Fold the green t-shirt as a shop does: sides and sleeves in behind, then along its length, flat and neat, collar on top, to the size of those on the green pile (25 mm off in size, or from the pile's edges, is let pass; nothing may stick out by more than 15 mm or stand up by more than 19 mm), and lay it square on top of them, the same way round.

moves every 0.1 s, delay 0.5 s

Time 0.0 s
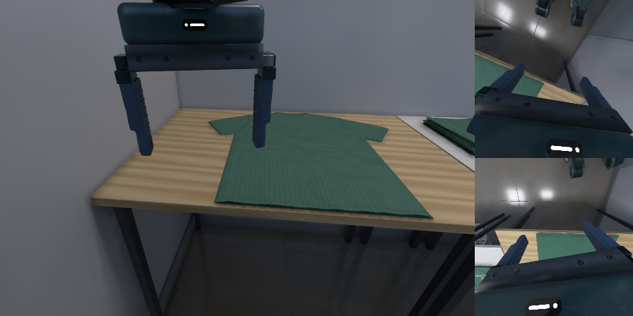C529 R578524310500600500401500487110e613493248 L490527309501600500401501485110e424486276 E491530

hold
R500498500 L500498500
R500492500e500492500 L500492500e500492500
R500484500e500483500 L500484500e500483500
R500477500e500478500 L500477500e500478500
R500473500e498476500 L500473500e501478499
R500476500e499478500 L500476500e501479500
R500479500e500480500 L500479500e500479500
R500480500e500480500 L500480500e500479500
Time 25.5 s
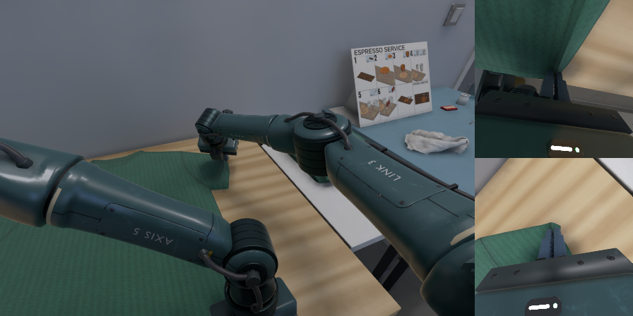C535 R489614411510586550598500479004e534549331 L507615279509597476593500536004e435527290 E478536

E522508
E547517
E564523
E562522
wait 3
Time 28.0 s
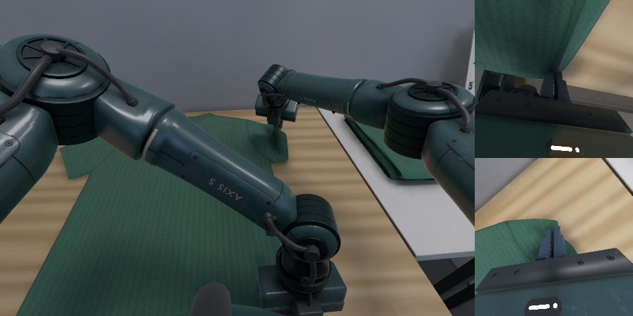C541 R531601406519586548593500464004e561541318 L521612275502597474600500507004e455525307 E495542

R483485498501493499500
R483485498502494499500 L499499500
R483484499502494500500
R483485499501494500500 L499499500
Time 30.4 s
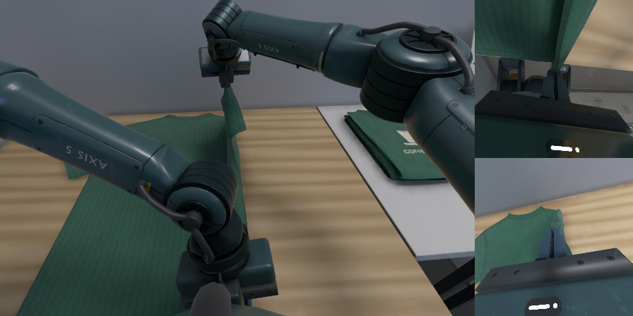C541 R492567403496579561600500507004e548526317 L501596274519594470598483508004e422517304 E495542

hold
hold
hold
hold
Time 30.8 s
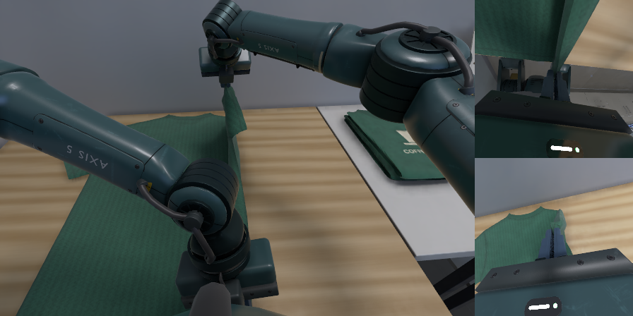C541 R492567403496579561600500507004e548526317 L501596274519594470598483508004e422517304 E495542

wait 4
R494504499500497500500 L494504499500501498500
R487507499501494500500 L488507499500501495500
R484509499502494500500 L486508499499500494500
R485508499502494500500 L486508498499500494500
R485508499501493501500 L487508498500500495500
R485509499501494501500 L487509499500500495500
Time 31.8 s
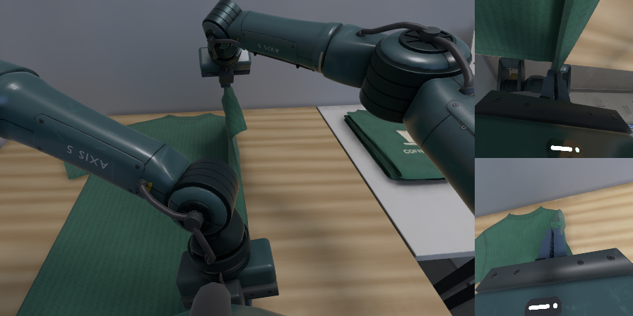C541 R492567403495579561600500508004e548526317 L501596274519594470598482508004e422517304 E495542

R485511498502494500500 L487510499500501495500
R485512499502494500500 L487511499499501496500
R485513499501495501500 L488512498499500496500
R485513498501495501500 L488512499500500496500
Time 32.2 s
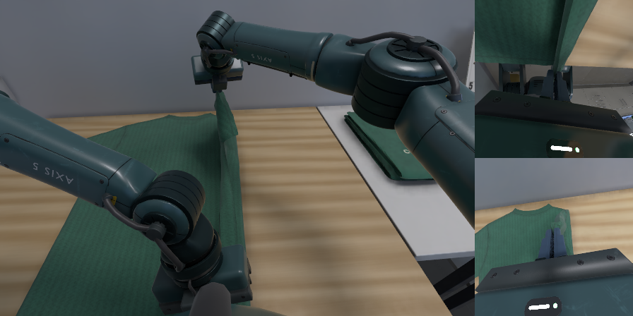C541 R485571402489578562598500517004e546528317 L495600273527591470596474507004e413521302 E495542

R484513498502494500500 L487512499500500496500
R486512499502495500500 L488512499500500497500
R491508499501497500500 L493508499500500498500
hold
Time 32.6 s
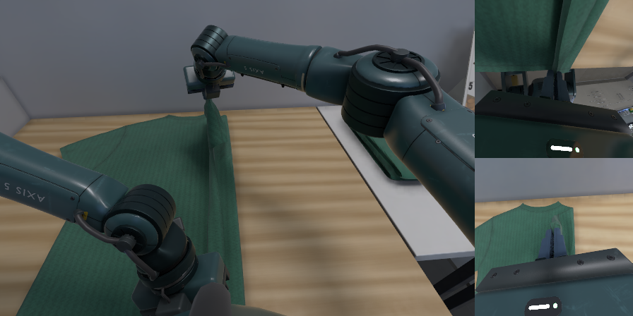C541 R479576402483576563597500526004e544531317 L489605273533589469594468507004e403526299 E495542

R500500500
hold
hold
hold
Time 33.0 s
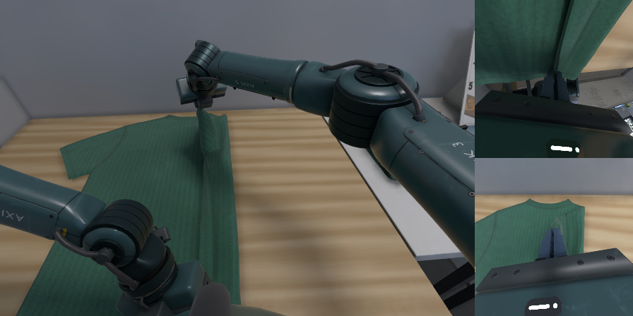C541 R473581401478575563594500533004e540535317 L484610273537587469593463507004e396531294 E495542

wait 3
L499499500499500504510
L498499500499500509512
L498499500499500511500
L498500500499500511508
L498500500499500511500
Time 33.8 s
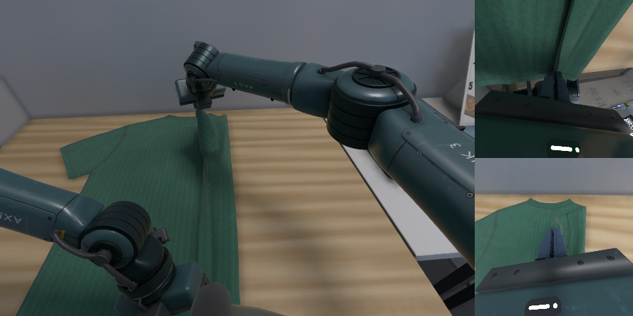C541 R472581401478575563594500533004e539536317 L484610273537587469593463507004e395531294 E495542

L497499500499500510500
L493499499499500508500
L488500499500500506500e501492499
L485500499500500504500e497493496
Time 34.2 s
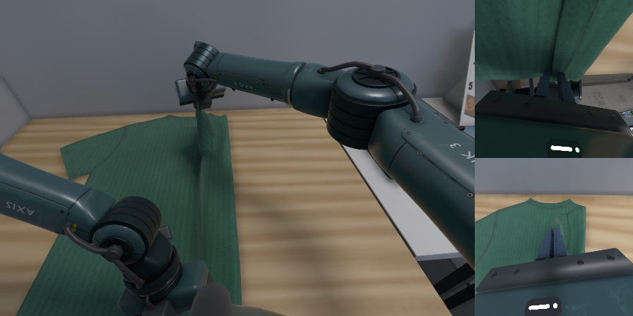C541 R472581401478575563594500533004e539536317 L483610273528590468596473507016e400528297 E495542

L485500498499500504503
L485500498499500505500
L486500499500500505504
L485500499500500504500
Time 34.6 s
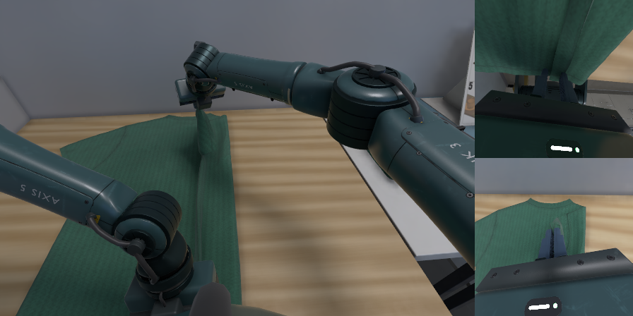C541 R472581401478575563594500533004e539536317 L481609272515593466599487508024e406525300 E495542

L486499499499500504504
L489491503
L493483508500501501504
L495480509
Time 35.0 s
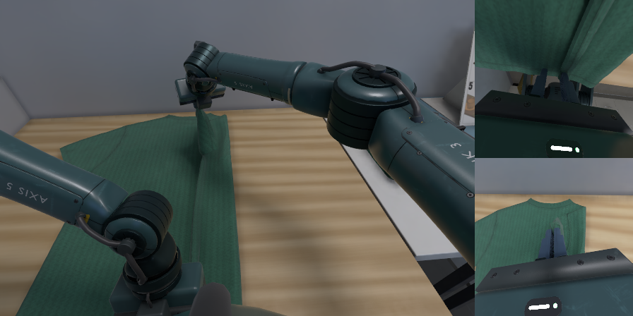C541 R472581401478575563594500533004e540536317 L475609272508594466600494508027e405523299 E495542

L495480509500500500504
L495480509
L495482509
L497489505
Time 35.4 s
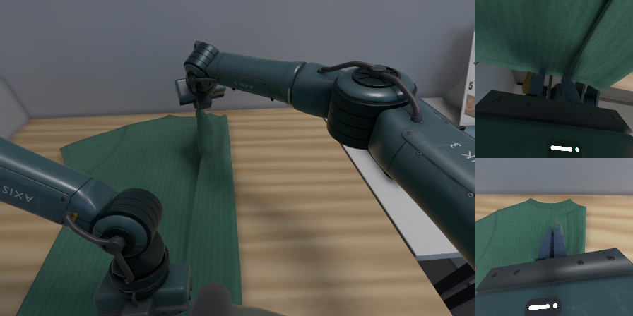C542 R472581401478575563594500533004e539536316 L469608272503594465600500508032e401521296 E495542

hold
L500500500
hold
hold
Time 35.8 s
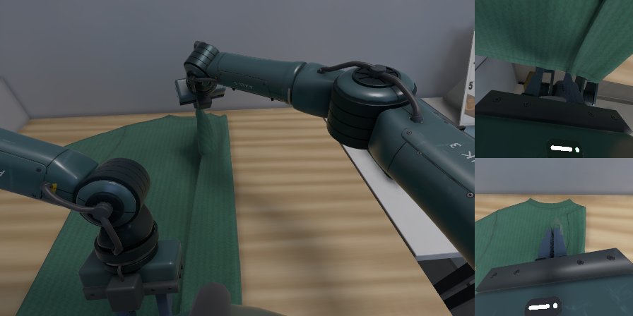C541 R472581401478575563594500533004e540536317 L467598277503594465600499507040e396515291 E495542

hold
hold
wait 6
L492494513503498501500
L485487527507496502500
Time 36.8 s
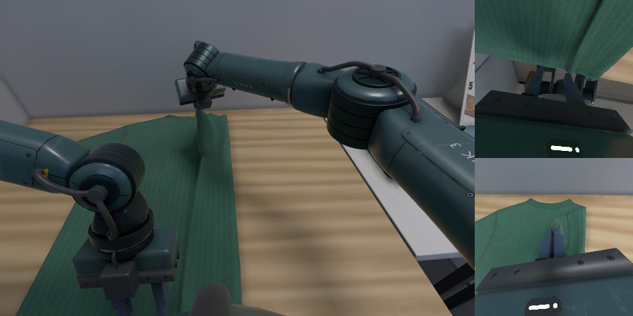C541 R472581401478575563594500533004e539536317 L466596277503594465600500507040e396515290 E495542

L482484532508495502500
L482485532508496502500e488490484
L483486532508496502500e491491486
L483486532508495502500e491494487
L482485532507495501500e491495487
L482485532507496501500
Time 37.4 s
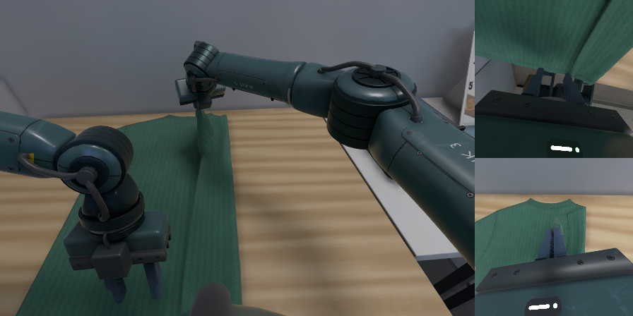C541 R472581401478574563594500533004e540536317 L462592285503596472599501511040e393513287 E495542

L482486532508496502500
L482485532508495502500
L483485531508495502500
L483487532508496502500
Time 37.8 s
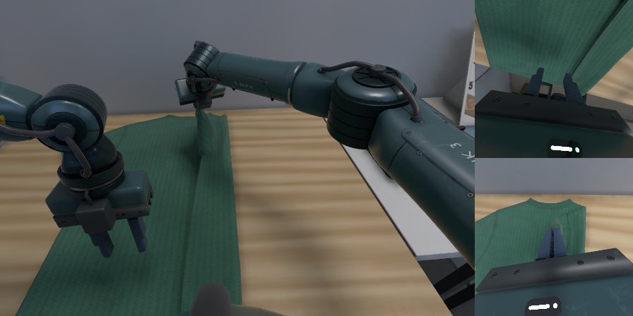C541 R472581401478575563594500533004e539536317 L454586299502599483598501519040e388510281 E495542

L485491533507496502500
L488496534507495503500e506496505
L489499534507496503500e509496508
L489499535507496503500
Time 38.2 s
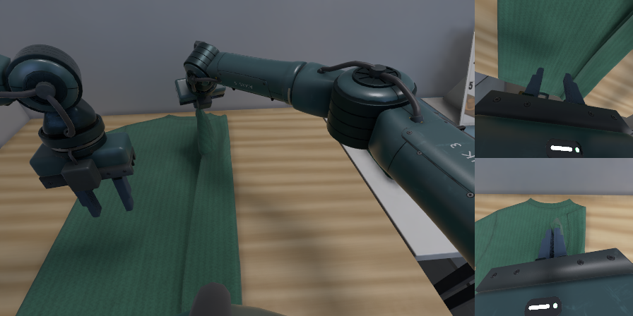C541 R472581401478575563594500533004e539536317 L446579313501600494597501526040e385508276 E495542

L488499535506495503500
L489499534506495503500
L489499534507496503500
L489499535507496503500
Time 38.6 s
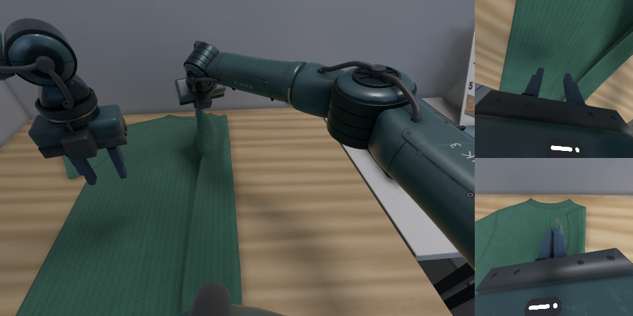C541 R472581401478575563594500533004e540536316 L440576328497600505595501532040e385507276 E495542

L489498535506496503500
L489499534506496503500
L489499534507495503500e513500511
L488499535507495503500e514500512
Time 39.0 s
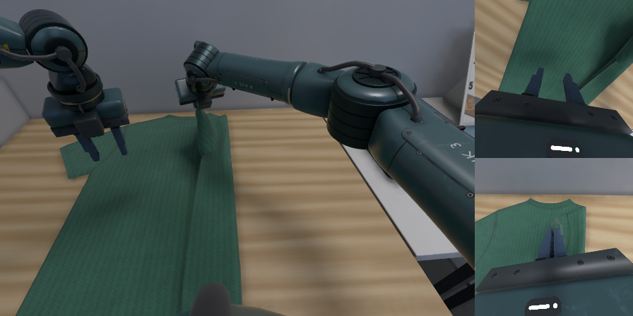C541 R472581401478575563594500533004e539536317 L435575345492598515592502539040e390507282 E495542

L489498535507496503500
L489498534507496503500
L489499534507495503500
L489498533506496503500
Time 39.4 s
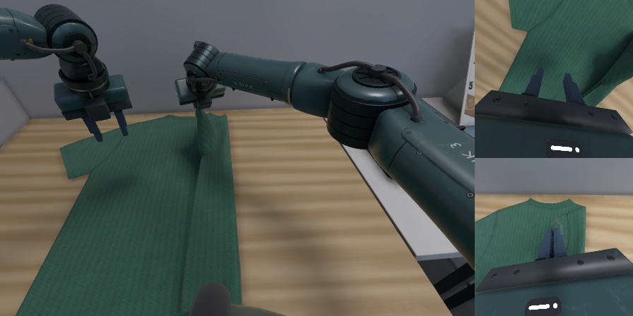C541 R472581401478575563594500533004e539535316 L430574358487597522589502545040e393508286 E495542

L493499520504498502500
hold
L500500500
hold
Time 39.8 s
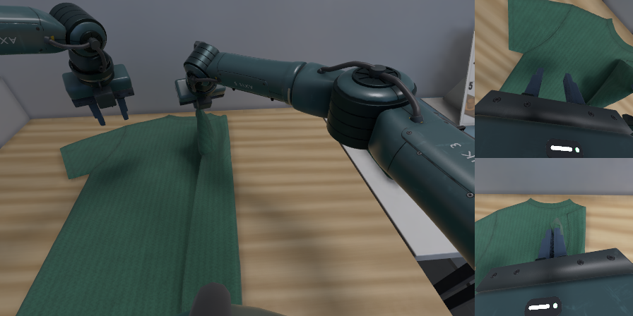C541 R472581401478575563594500533004e539536317 L426574374481593531586501551040e399510291 E495542

hold
hold
hold
R501500500
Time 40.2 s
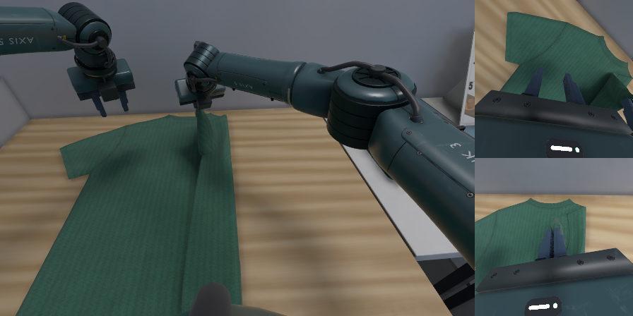C541 R472581401478575563594500533004e539536317 L423574381478591534585500553040e404512295 E495542

R502500500 B499502500
R504500500 B499504500
R504500500 B500505500
R505500501 B501505500
R506500501 B500506500
R507500501 B500508500
R508499501 B500509500
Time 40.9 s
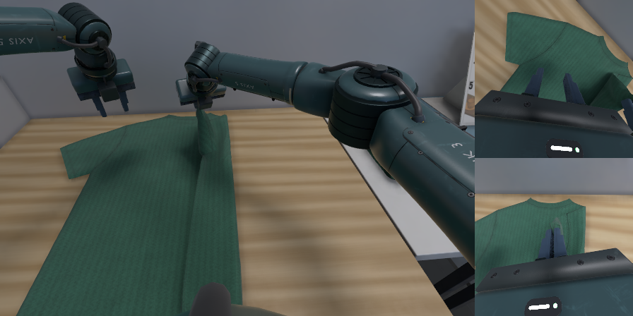C541 R473581401478575563594500533004e541535317 L423574381478591535585500553040e403512295 E495542

R510500501 B500510499
R511500501 B500511499
R512500501 B500512500
R511500501 B500512500
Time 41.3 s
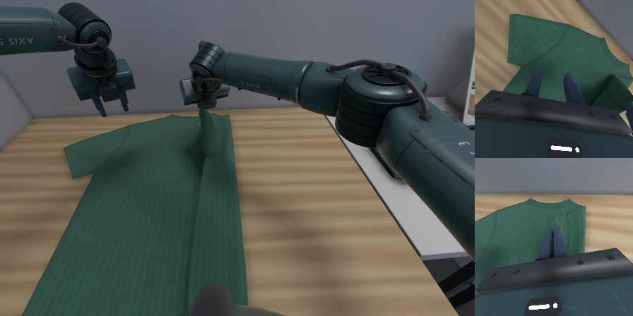C542 R475581401478575563594500533004e543535317 L423574381478591535585500553040e404512294 E495542

R512500501 B500513500
R513500501 B500514500
R514500502 B500515499
R514500501 B500515499
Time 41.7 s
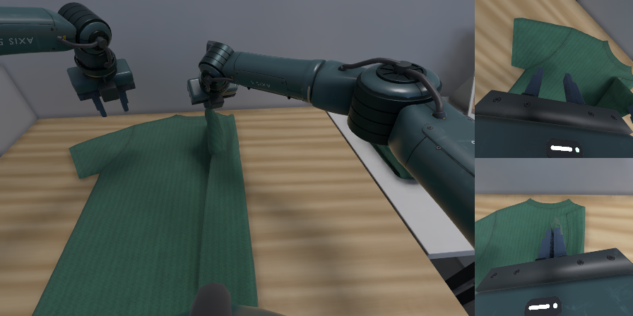C541 R480581402478574563594500533004e548535318 L423574381478591535585500553040e403512295 E495542

R515500501 B500515500
R516500502 B500516500
R516500502 B500517500
R516500501 B500517499
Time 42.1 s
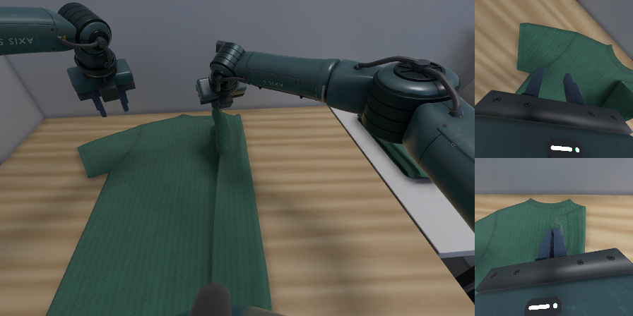C541 R485581402478574563594500533004e553535318 L423574381478591535585500553040e404512295 E495542

R516500501500499500500 B500516499
R516500502 B500516500
R516500502 B500517500
R515500501 B500517500
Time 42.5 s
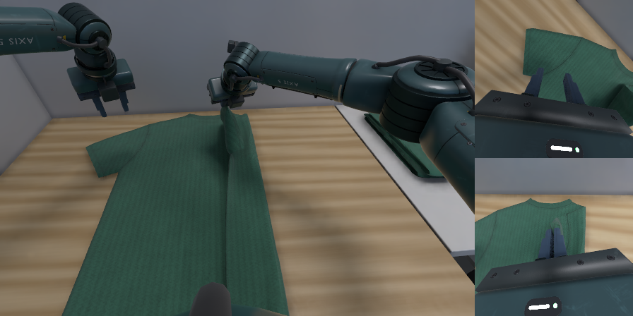C541 R492581403478574563594500533004e559535318 L423574381478591535585500553040e404512295 E495542

R516500501 B500517499
R516500502 B500516499
R515501502e510497498 B500516500
R515501501 B500515500
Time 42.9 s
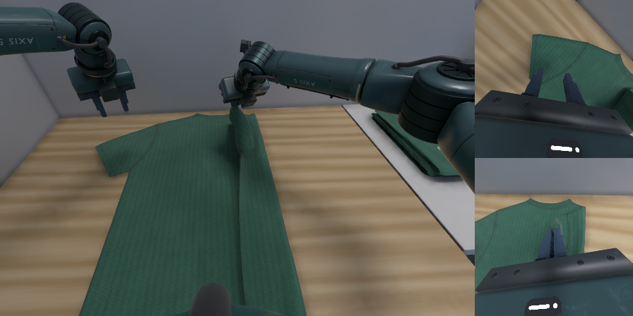C541 R499581403477574563594500534004e565534317 L423574381478591535585500553040e404512295 E495542

R514500501 B500515500
R514500502 B500515499
R513500502499500500500 B500514499
R513500501 B500513500
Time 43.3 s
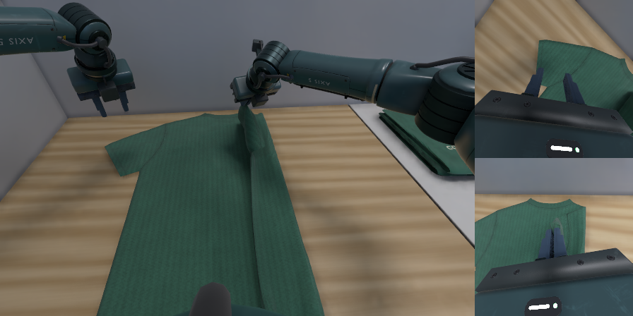C541 R506581404477574563594500534004e571535317 L423574381478591535585500553040e404512295 E495542

R512501501 B500512500
R511501501 B500511500
R509500501 B500510500
R509500500 B500509500
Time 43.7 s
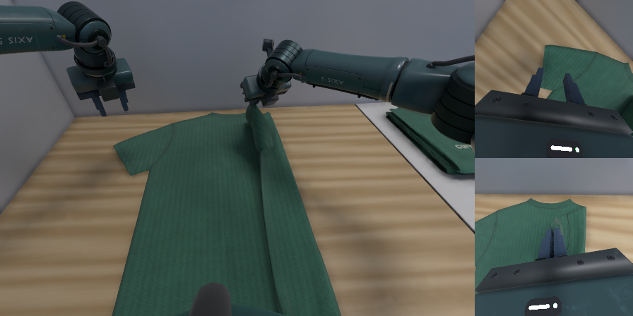C541 R512581405478574563594500534004e575534316 L423573381478591535585500553040e404512295 E495542

R508500500 B500509499
R507500501 B500508499
R506500501 B500506500
R505500501 B500505500
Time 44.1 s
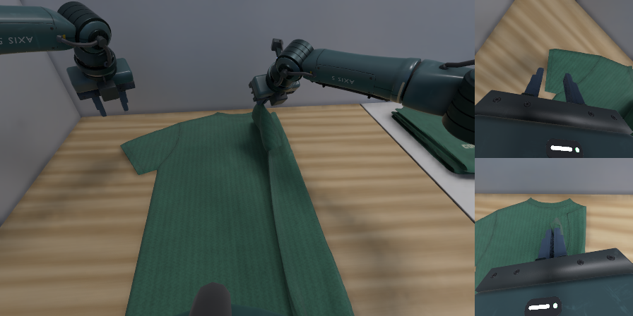C541 R517581405478575563594500534004e579534314 L423573381478591535585500553040e404512295 E495542

R504500500 B500504500
R503500500
B500501500
hold
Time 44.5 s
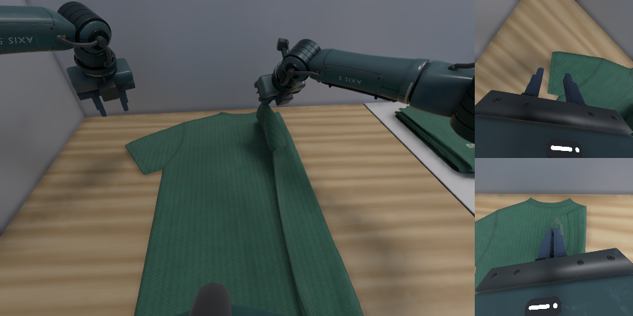C541 R521581405478575563594500534004e581534313 L423573381478591535585500553040e404512295 E495542

hold
hold
hold
hold
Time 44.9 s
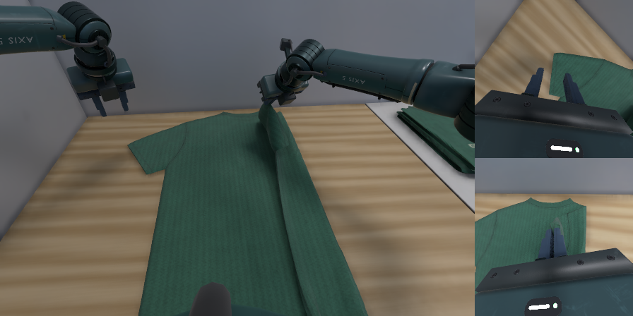C541 R522581405478575563594500534004e582534313 L423573381478591535585500553040e404512295 E495542

hold
R493506499499499498500
R486513498499497495500
R482516498499497494500
R482515499498497495500
R483514498498497495500
R483515498499497494500
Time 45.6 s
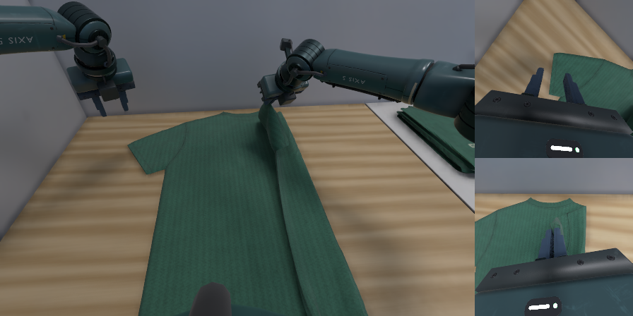C541 R522581405478575562594500534004e580534314 L423573381478591535585500553040e403512295 E495542

R483515498499497494500
R483514498498497495500
R484515498498498495500
R485516498499499494500
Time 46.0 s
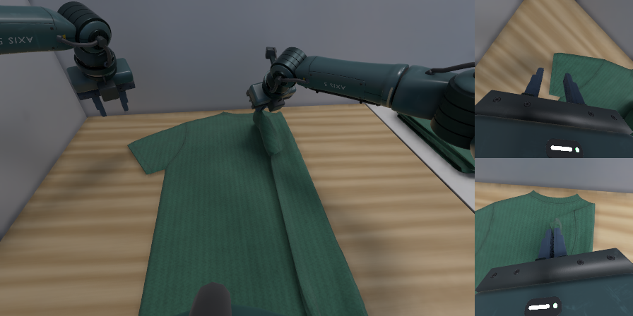C541 R514588405481578559592494538004e572536316 L423573381478591535585500553040e404512295 E495542

R486516498499499494500
R486516498499499495500
R485516498499499495500
R485516497499500495500
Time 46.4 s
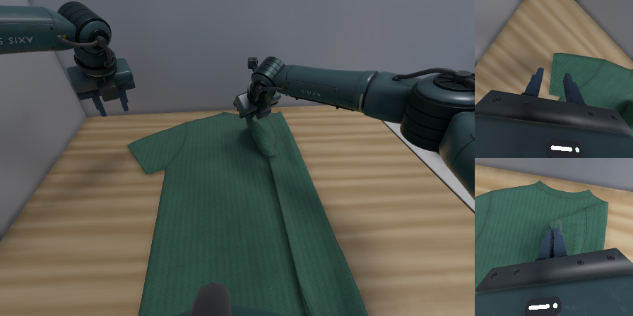C541 R508593404484581557590488542004e565538317 L423573381478591535585500553040e404512295 E495542

R485516497499500495500
R486515498499499495500
R492509499
R497502500500500499500
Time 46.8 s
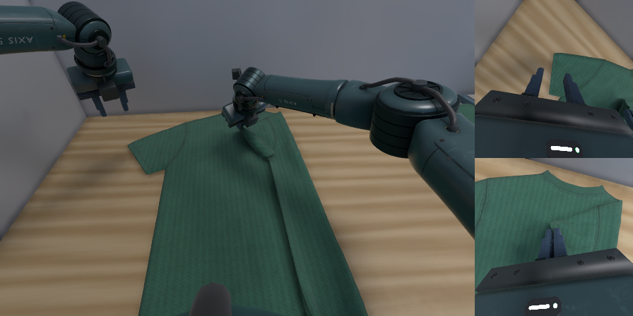C541 R501601403490583555588481544004e555541318 L423573381478591535585500553040e404512295 E495542

R500500500
hold
hold
hold
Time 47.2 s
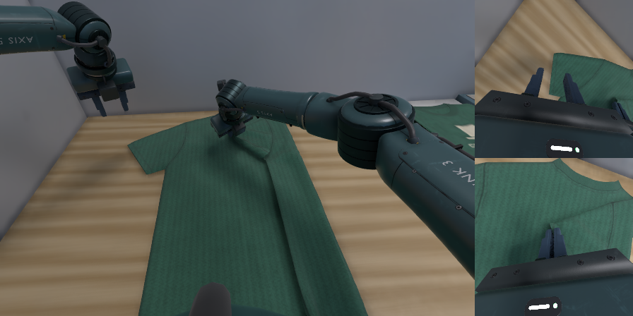C541 R495608402496585553586475545004e544546317 L423573381478591535585500553040e404512295 E495542

R501500501
hold
R500500501
hold
hold
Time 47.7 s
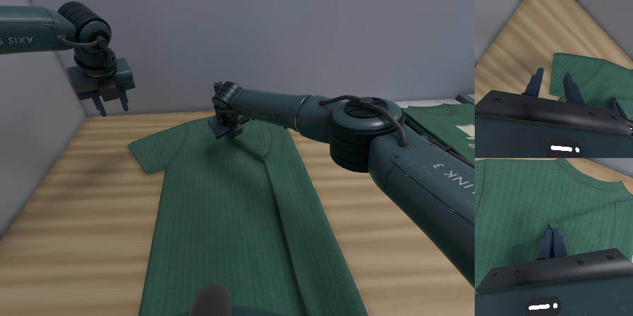C541 R494608402497585553586475545004e542546317 L423573381478591535585500553040e404512295 E495542

hold
R499500499499498504510
R498501499498496508512
R500501499498495509500
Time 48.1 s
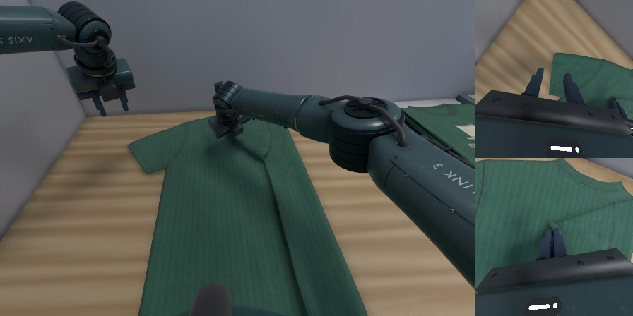C541 R494608403497585553586475545004e542546317 L423573381478591535585500553040e404512295 E495542

R499501498498495510508
R499500498498495510500
R498500498499495509500
R494501495499497506500
R490501492499498503500
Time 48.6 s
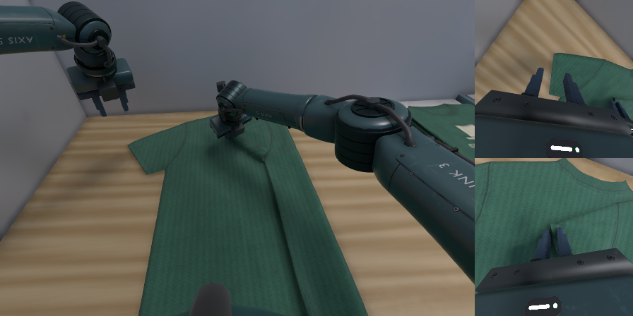C541 R494608402491585552586480548016e545546317 L423573381478591535585500553040e404512295 E495542

R488500491500499502500
R488500491500499502503
R489500491500499502500
R488500491500499502500
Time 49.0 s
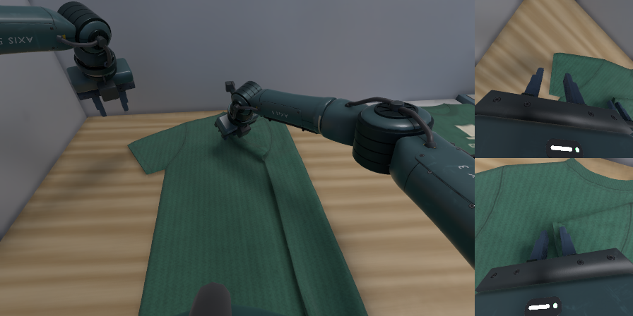C541 R493608401475583549584493554024e553548317 L423573381478591535585500553040e403512295 E495542

R489500491499499502500
R489498491
R495491491499501500500
R501483492498503499500
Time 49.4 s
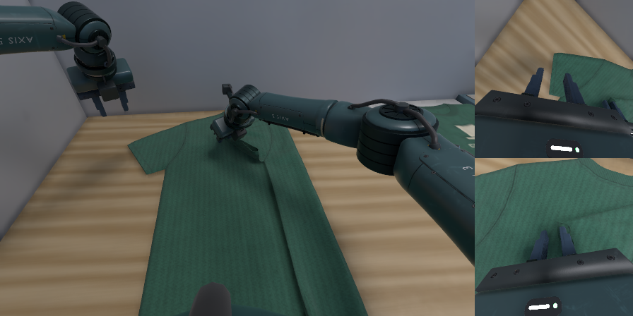C541 R488609397470583548583498556027e554549317 L423573381478591535585500553040e403512295 E495542

R505479492497504498500
R505478492496504498500
R505479492496503498500
R505481493497503498500
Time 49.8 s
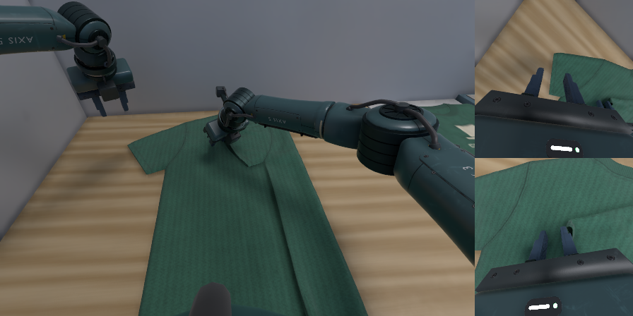C541 R484608394468582547582500557027e554548317 L423573381478591535585500553040e404512295 E495542

R503488495
R501496498499501499500
hold
hold
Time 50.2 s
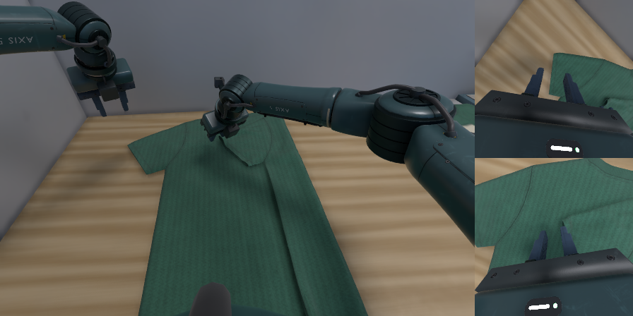C541 R485600390472585545585500553027e557543318 L423573381478591535585500553040e404512295 E495542

R496500485498502499503 L500504502
R493499470495503498500e501490500 L499508504
R492498465494503497500 L499510504501499501500
R492499466494504497500 L499509504
